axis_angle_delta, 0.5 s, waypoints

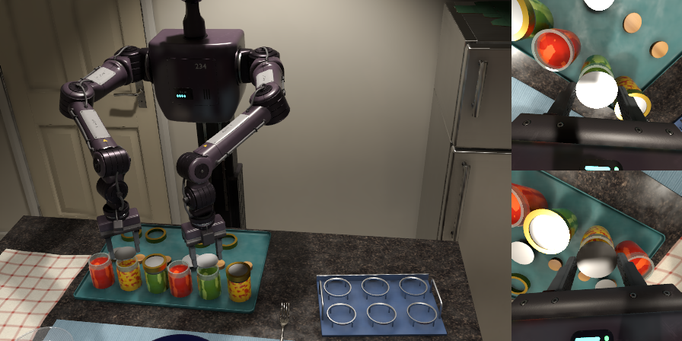R 591 -114 130, 0 0 -100, 50 -86 0, 61. L 600 129 130, 0 0 -100, -53 85 0, 61. Base. Camera 1780 501 1101, -85 -16 -49, -16 99 -4

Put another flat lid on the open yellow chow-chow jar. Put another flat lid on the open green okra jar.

right position: 0.1 0.1 -2.4; rotation: -0.43 -0.28 0.86 0.6; gripper: 7.2
left position: 0.1 -0.1 -2.4; rotation: -0.13 -0.44 -0.89 0.2; gripper: 7.2
base: 0.0 0.0 0.0
